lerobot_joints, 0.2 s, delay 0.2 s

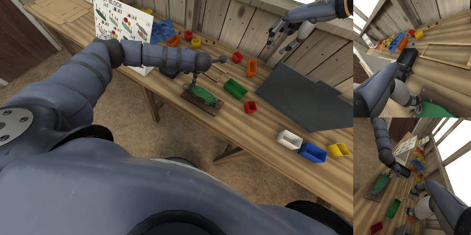R joints 87 46 -71 89 100 -72 -20, 579 -161 1183, 0 0 -100, 46 89 0, 24, tips 15 27 124, 23 66 126, 6 66 125, -10 40 66, -22 39 59. L joints 71 23 -94 89 37 -89 107, 590 108 929, 0 0 -100, -82 -57 -1, 65, tips 14 -10 125, 24 -90 125, 6 -90 125, -10 -40 66, -21 -39 60. Torso joints 790. Base. Head 20 66. Camera 107 21 1478, 38 14 -91, 33 -94 0
{"right_j1.pos": 87.3, "right_j2.pos": 45.8, "right_j3.pos": -70.7, "right_j4.pos": 89.4, "right_j5.pos": 100.1, "right_j6.pos": -72.4, "right_j7.pos": -19.7, "right_grip.pos": 25, "right_thumb_x.pos": 15.1, "right_thumb_y.pos": 27.4, "right_thumb_z.pos": 124.5, "right_index_x.pos": 23.4, "right_index_y.pos": 66.2, "right_index_z.pos": 125.7, "right_middle_x.pos": 6.4, "right_middle_y.pos": 66.2, "right_middle_z.pos": 125.1, "right_ring_x.pos": -9.8, "right_ring_y.pos": 40.2, "right_ring_z.pos": 65.9, "right_little_x.pos": -21.6, "right_little_y.pos": 39.2, "right_little_z.pos": 59.3, "left_j1.pos": 71.4, "left_j2.pos": 22.8, "left_j3.pos": -94.0, "left_j4.pos": 88.9, "left_j5.pos": 36.5, "left_j6.pos": -88.8, "left_j7.pos": 107.2, "left_grip.pos": 68, "left_thumb_x.pos": 14.0, "left_thumb_y.pos": -10.2, "left_thumb_z.pos": 124.7, "left_index_x.pos": 23.5, "left_index_y.pos": -90.3, "left_index_z.pos": 125.5, "left_middle_x.pos": 5.8, "left_middle_y.pos": -90.2, "left_middle_z.pos": 124.9, "left_ring_x.pos": -9.8, "left_ring_y.pos": -40.3, "left_ring_z.pos": 65.9, "left_little_x.pos": -21.4, "left_little_y.pos": -38.9, "left_little_z.pos": 59.7, "t1.pos": 790.5, "forward.pos": 0.0, "left.pos": 0.0, "turn_left.pos": 0.0, "pan.pos": 19.5, "tilt.pos": 65.9}

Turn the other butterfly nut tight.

{"right_j1.pos": 87.3, "right_j2.pos": 45.8, "right_j3.pos": -70.6, "right_j4.pos": 89.5, "right_j5.pos": 100.1, "right_j6.pos": -72.4, "right_j7.pos": -19.6, "right_grip.pos": 25, "right_thumb_x.pos": 15.1, "right_thumb_y.pos": 27.6, "right_thumb_z.pos": 124.2, "right_index_x.pos": 23.4, "right_index_y.pos": 66.4, "right_index_z.pos": 125.7, "right_middle_x.pos": 6.7, "right_middle_y.pos": 66.4, "right_middle_z.pos": 124.9, "right_ring_x.pos": -9.9, "right_ring_y.pos": 40.1, "right_ring_z.pos": 66.1, "right_little_x.pos": -21.4, "right_little_y.pos": 39.2, "right_little_z.pos": 59.4, "left_j1.pos": 70.5, "left_j2.pos": 23.2, "left_j3.pos": -94.1, "left_j4.pos": 92.7, "left_j5.pos": 35.7, "left_j6.pos": -91.4, "left_j7.pos": 109.7, "left_grip.pos": 76, "left_thumb_x.pos": 18.9, "left_thumb_y.pos": -1.5, "left_thumb_z.pos": 124.3, "left_index_x.pos": 23.5, "left_index_y.pos": -90.4, "left_index_z.pos": 125.5, "left_middle_x.pos": 5.8, "left_middle_y.pos": -90.4, "left_middle_z.pos": 124.9, "left_ring_x.pos": -10.1, "left_ring_y.pos": -40.0, "left_ring_z.pos": 66.2, "left_little_x.pos": -21.0, "left_little_y.pos": -38.6, "left_little_z.pos": 59.1, "t1.pos": 790.4, "forward.pos": -0.1, "left.pos": 0.0, "turn_left.pos": 0.0, "pan.pos": 19.5, "tilt.pos": 65.9}
